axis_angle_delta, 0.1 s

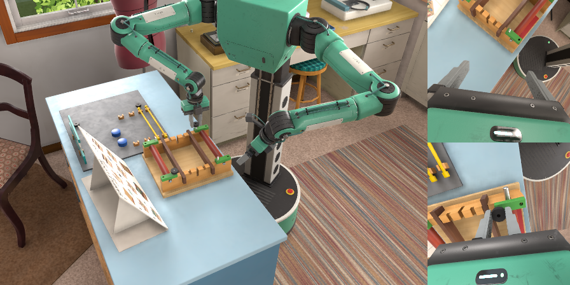R 411 -97 123, -1 0 -100, -81 59 0, 25. L 562 245 237, -2 -53 -85, -100 4 1, 110. Base. Camera 1602 760 1267, -64 -41 -65, -54 84 0

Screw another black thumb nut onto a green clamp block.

right position: 0.1 0.2 0.0; rotation: -0.43 -0.90 -0.09 0.1; gripper: 0.0
left position: 0.0 0.0 0.0; rotation: 0.99 0.10 0.05 0.1
